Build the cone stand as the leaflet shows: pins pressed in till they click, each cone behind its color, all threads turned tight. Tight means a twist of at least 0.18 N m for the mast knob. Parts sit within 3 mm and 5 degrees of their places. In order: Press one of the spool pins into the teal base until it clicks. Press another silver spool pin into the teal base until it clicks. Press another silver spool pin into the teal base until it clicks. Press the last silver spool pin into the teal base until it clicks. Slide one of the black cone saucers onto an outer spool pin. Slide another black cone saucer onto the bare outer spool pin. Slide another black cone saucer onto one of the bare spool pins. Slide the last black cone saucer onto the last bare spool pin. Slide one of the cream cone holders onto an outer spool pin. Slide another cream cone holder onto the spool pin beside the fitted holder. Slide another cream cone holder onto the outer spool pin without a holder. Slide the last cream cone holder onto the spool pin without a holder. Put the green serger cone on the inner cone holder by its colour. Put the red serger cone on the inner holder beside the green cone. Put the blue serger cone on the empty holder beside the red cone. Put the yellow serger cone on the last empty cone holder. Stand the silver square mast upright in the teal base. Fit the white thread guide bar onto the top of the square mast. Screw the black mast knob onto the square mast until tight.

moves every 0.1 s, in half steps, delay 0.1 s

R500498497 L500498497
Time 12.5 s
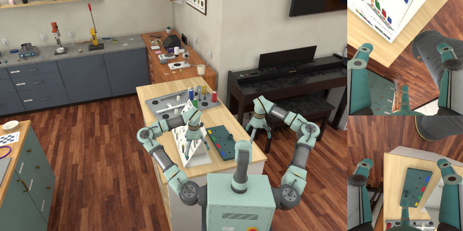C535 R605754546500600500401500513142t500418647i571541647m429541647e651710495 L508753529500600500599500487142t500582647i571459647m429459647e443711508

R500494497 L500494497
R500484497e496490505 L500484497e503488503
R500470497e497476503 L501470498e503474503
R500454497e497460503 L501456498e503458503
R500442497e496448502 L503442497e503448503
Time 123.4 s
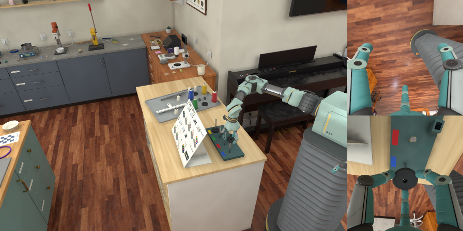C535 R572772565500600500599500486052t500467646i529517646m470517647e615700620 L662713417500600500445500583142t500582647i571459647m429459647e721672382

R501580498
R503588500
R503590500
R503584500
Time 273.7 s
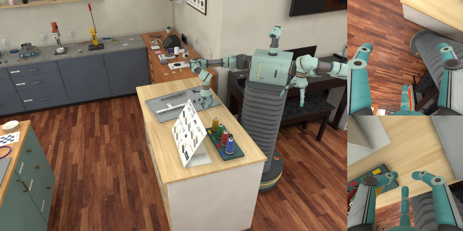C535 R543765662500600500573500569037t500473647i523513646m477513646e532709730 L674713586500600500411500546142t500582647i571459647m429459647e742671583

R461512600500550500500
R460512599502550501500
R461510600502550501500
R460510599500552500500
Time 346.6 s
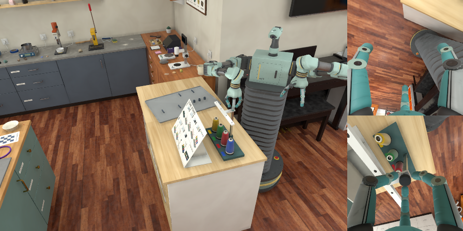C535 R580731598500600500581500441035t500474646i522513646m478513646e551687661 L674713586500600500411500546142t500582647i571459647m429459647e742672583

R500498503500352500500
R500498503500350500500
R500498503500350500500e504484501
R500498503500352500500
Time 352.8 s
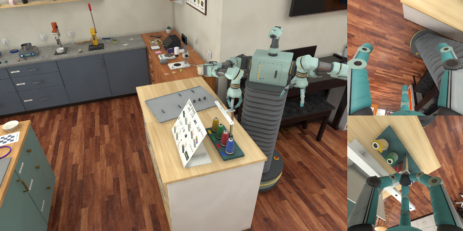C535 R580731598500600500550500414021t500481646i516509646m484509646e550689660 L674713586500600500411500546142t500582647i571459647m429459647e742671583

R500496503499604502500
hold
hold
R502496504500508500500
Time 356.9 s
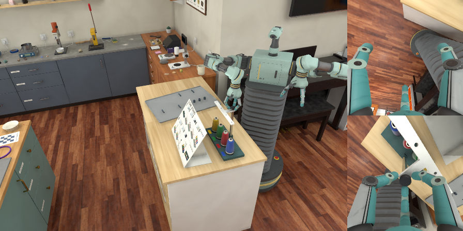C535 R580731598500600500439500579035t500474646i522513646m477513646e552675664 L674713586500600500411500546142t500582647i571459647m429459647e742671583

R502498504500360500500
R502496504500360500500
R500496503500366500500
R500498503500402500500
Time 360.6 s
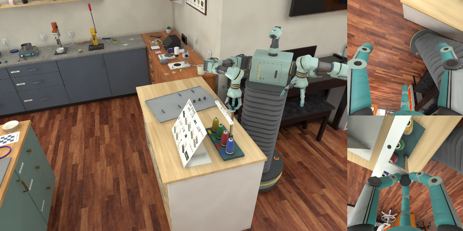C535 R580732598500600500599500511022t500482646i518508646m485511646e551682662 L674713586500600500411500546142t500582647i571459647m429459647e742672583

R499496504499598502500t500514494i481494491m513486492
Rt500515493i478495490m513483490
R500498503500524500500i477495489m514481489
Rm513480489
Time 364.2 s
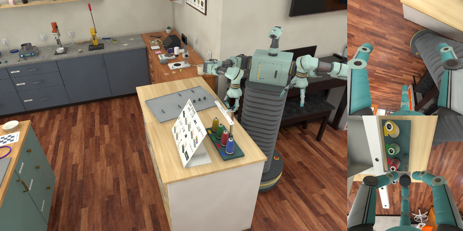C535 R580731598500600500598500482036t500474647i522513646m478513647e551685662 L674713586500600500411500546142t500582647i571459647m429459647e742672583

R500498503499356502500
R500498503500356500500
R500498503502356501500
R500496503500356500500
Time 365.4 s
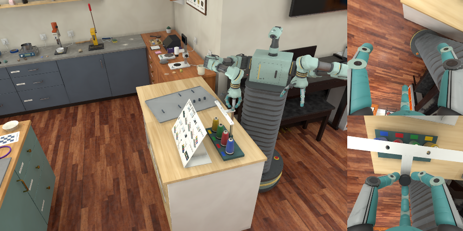C535 R580731598500600500521500598026t500480647i519511646m482511647e552677663 L674713586500600500411500546142t500582647i571459647m429459647e742672583

Rt500506500i496498500m505497500
Rt500502499i499499500m502499499
Rt500507496i491495496m509494495
Rt500513493i484490491m517490490
R500498503500506500500t500517491i479488487m521487487
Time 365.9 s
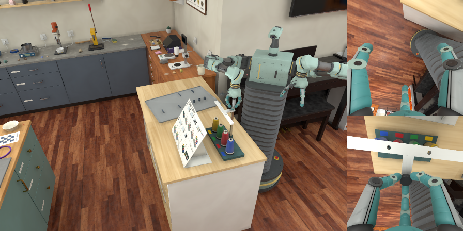C535 R580731598500600500521500598023t500482647i518511647m483510647e552677663 L674713586500600500411500546142t500582647i571459647m429459647e742672583

R502498504500538500500i480488488e501514493
R502496504499576502500t500513494i483490491m517490490
R500496503499606502500t500511495i486493493m514491492
R500496503500620500500t500512494i482493491m514488491
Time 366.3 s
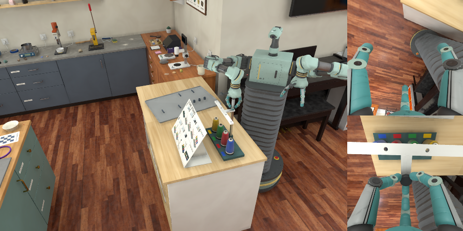C535 R580732598500600500537500593021t500483646i519508646m486511646e552678663 L674713586500600500411500546142t500582647i571459647m429459647e742672583

R500496503498624499500t500514494i478495490m514484490
R499496504498626499500t500515492i475497488m514480488
R499496504500626500500i476500489m513477488
R499496504500628500500i477503490m512474488
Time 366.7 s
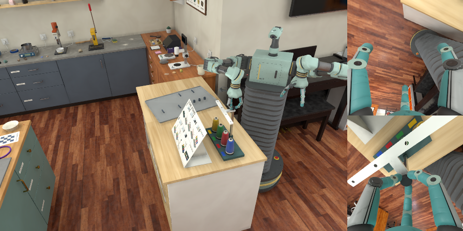C535 R580732598500600500586500551020t500484646i518503645m488517646e551681662 L674713586500600500411500546142t500582647i571459647m429459647e742672583

R500496503500628500500t500514493i478506491m510470488
R502496501500622500500i480509493m509467488
R503496500500588500500i485511495m509467487
R500498497499552502500t501515492i489509497
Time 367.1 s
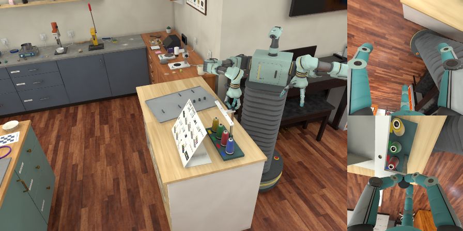C535 R580732599500600500599500485015t500485645i510502642m490519646e551684662 L674713586500600500411500546142t500582647i571459647m429459647e742672583

Rt501516492i491505497
Ri493500497
Ri495497498
hold
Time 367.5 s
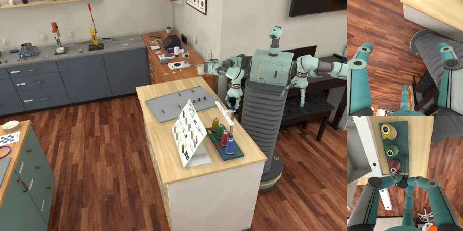C535 R581732599500600501593501463016t500483646i506511642m493517645e551685661 L675713586500600500411500546142t500582647i571459647m429459647e742672583

R493498499498504499500i495496498
R493498499498522499500
R493498499497540500500
R493498499497538500500i496496498
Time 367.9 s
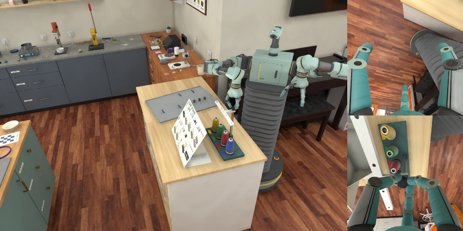C535 R581731599500600501591500458015t500483646i507510643m493517645e551685661 L675713586500600500411500546142t500582647i571459647m429459647e742672583

R493498499497526500500
hold
hold
hold
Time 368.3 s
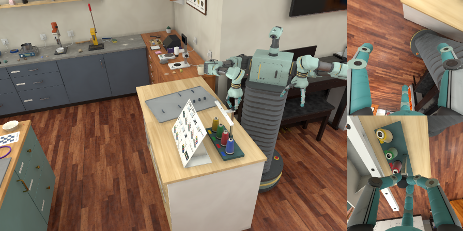C535 R581732599500600500584500446014t500483646i508508643m495516644e551686661 L675713586500600500411500546142t500582647i571459647m429459647e742672583

hold
Rt500514494i497498499m504478493
Rt500505498i499499500m502495498
Rt500499500i501500500m499500500
Rt500498500i501501500m497500500
Rt500496500i502501499m495499500
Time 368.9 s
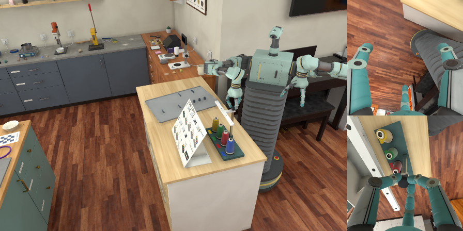C535 R581731599500600500584500445018t500482646i510509644m496519644e551686661 L675713586500600500411500546142t500582647i571459647m429459647e742672583

Rt500496500i502501500m494500501
Rt500491500i511505502m482499502
Ri514506502m481499502
Ri514505502m483499501
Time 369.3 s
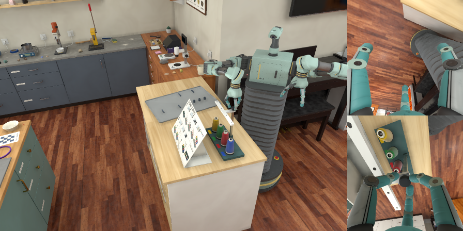C535 R580731598500600500583500445032t500474647i517512645m484519646e550686661 L674713586500600500411500546142t500582647i571459647m429459647e742672583

Ri506502501m493496501
R502496504500494500500i501500501m499496500
R502496504500466500500
R500498503500434500500
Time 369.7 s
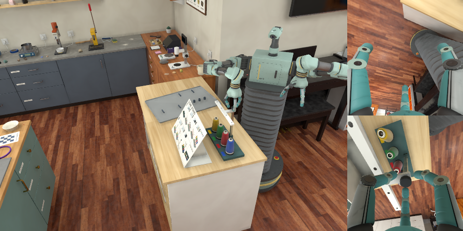C535 R580731598500600500585500447043t500471647i526515646m474516646e550686661 L674713586500600500411500546142t500582647i571459647m429459647e742672583

R500498503500410500500i499499500e505492494
R500498503500402500500
R500498503500426500500
hold
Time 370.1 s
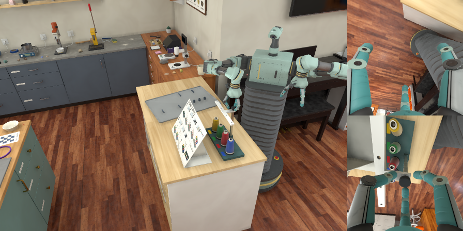C535 R580732598500600500599500490042t500471647i525515647m475515646e550684662 L674713586500600500411500546142t500582647i571459647m429459647e742671583

hold
hold
hold
hold
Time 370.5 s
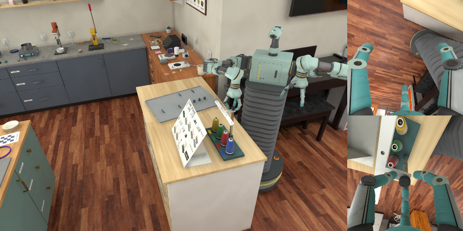C535 R580732598500600500600500502042t500471647i525514647m475515646e550684662 L674713586500600500411500546142t500582647i571459647m429459647e742672583

Rt500504500i497498500m503498500
Rt500505500i496498500
Rt500505500i496498500m503497500
Rt500505500i496498500m503498500
Rt500505500i496497500m503498500
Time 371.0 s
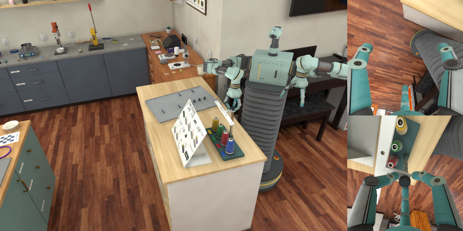C535 R580732598500600500600500502033t500477647i521512647m478513646e550684662 L674713586500600500411500546142t500582647i571459647m429459647e742672583

Rt500505500i496497500m504498500
Rt500505500i496497500
Rt500500499i496498500m501499500
Rt500499500i495498500m499500500
Rt500508497i491495496m510494496
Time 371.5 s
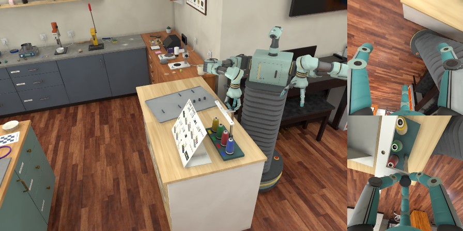C535 R580731598500600500600500502024t500481647i516509647m480512647e550684662 L674713586500600500411500546142t500582647i571459647m429459647e742671583

Rt500517493i483490490m519489490
Rt500517492i483490489m520489489
R500498503500504500500
R502498504500530500500
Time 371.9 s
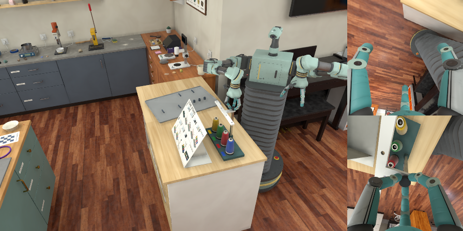C535 R580732598500600500600500502021t500483646i514508646m481511646e550684662 L674713586500600500411500546142t500582647i571459647m429459647e742671583

R502498504500560500500m519488490
R502498504500582500500t500514493
R500498503500588500500
R500498503500568500500t500516492i477492487m517483489
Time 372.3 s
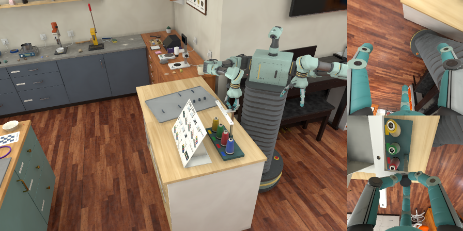C535 R580732598500600500596500471021t500483646i517505646m485514646e550685662 L674713586500600500411500546142t500582647i571459647m429459647e742671583

Rt500518491i473493485m517479487
Rt500520489i470494482m517476485
Ri469496482m515475485
Rm515474485
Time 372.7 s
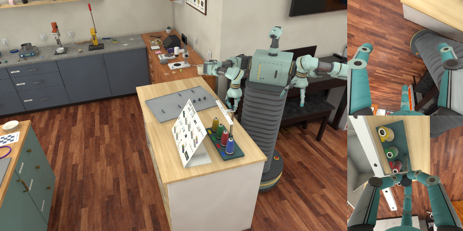C535 R580732598500600500587500450020t500484646i518503646m488516645e550686661 L674713586500600500411500546142t500582647i571459647m429459647e742671583

Ri469497483m515473485
R500496503500504500500
R499496502500518500500i468499482m514471484
R499496502500532500500
R499496502500532500500t501520489i468500483m514470484
hold
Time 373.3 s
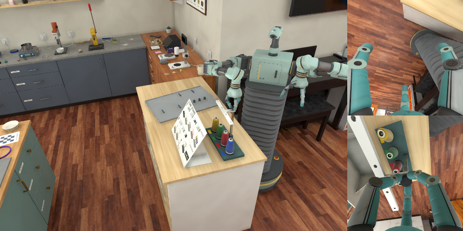C535 R580732598500600500583500445020t500484646i518503646m487516645e551687661 L674713586500600500411500546142t500582647i571459647m429459647e742671583

Rt501520489i467502482m513468483
Rt501519489i467503482m512468483
Rt501519489i467504483
Rt501519489i467505483
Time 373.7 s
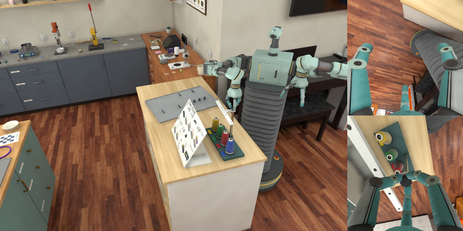C535 R580732598500600500578501438019t500484646i517503645m486516645e551687661 L674713586500600500411500546142t500582647i571459647m429459647e742671583

R500496503498500499500t501515493i474502488m513475488
R499496502498486499500t500505498i492499497m505493497
R499496502500472500500t500499500i501500500m499500500
R500496503500472500500t500498500i502501500m498500500
Rt500497500i503502500m497500500
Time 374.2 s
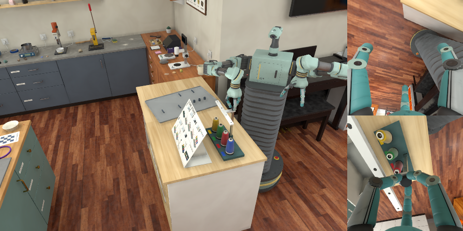C535 R580732598500600500582500443022t500484646i518502646m485518646e550687661 L674713586500600500411500546142t500582647i571459647m429459647e742672583

R502498504t500496500i503503500m497501500
R500494503t500489500i507508500m490501500
R500476503i506509501m492499501
R501454506t500496501i502506501m496496501
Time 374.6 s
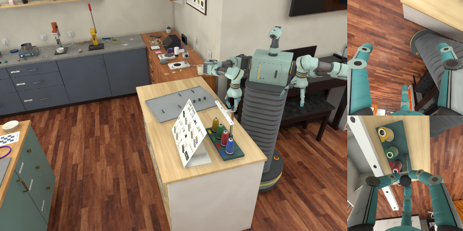C535 R580731598500600500586500450036t500474646i523508646m478518646e551686661 L674713586500600500411500546142t500582647i571459647m429459647e742672583

R505436512t500492501i507508501m493501501
R509430523t500485500i512509500m488505500
R519442549m488506500
R526460576i507505500
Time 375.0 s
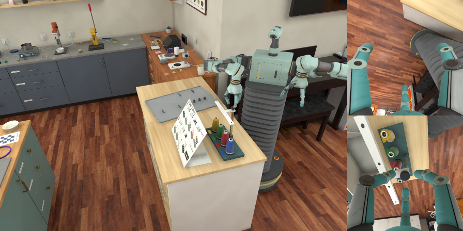C535 R580723599500600500586500450053t500465647i530517647m470518647e551681662 L674713586500600500411500546142t500582647i571459647m429459647e742671583

R536476605t500498500m497501500
R543484624
R546488636
R549490639
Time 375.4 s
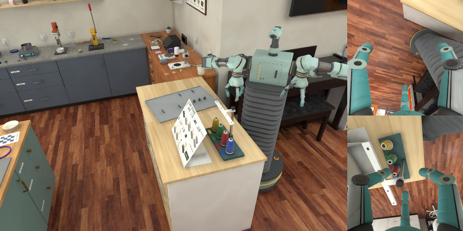C535 R586718613500600500586500450069t500457646i537521647m463521647e547679669 L674713586500600500411500546142t500582647i571459647m429459647e742672583

R549492639
R545492631
R538494611
R529494584e491516511
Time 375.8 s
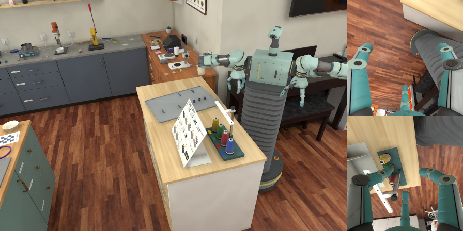C535 R593717635500600499586500450069t500457646i537521647m463521647e542680677 L674713586500600500411500546142t500582647i571459647m429459647e742672583

R519496552e496514502
R511498527e498508499
Re500502500
hold
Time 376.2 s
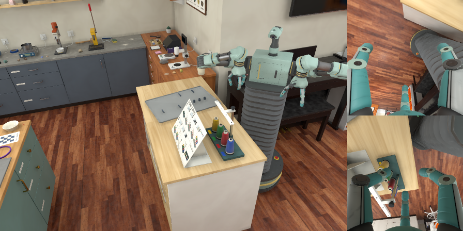C535 R597716645500600500586500450069t500457646i537521647m463521647e541682679 L674713586500600500411500546142t500582647i571459647m429459647e742672583

hold
hold
hold
hold
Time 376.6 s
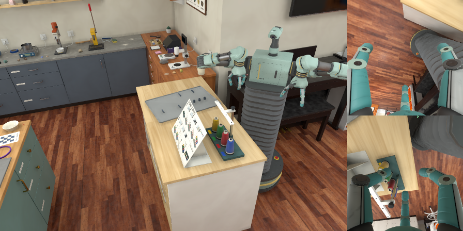C535 R597717645500600500586500450069t500457646i537521647m463521647e541682679 L674713586500600500411500546142t500582647i571459647m429459647e742672583

hold
hold
hold
hold
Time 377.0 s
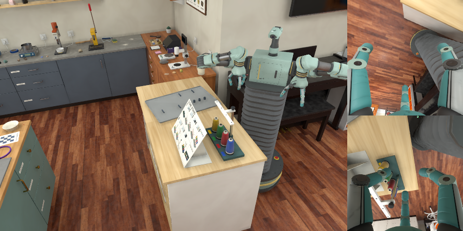C535 R597717645500600500586500450069t500457646i537521647m463521647e541682679 L674713586500600500411500546142t500582647i571459647m429459647e742672583

done
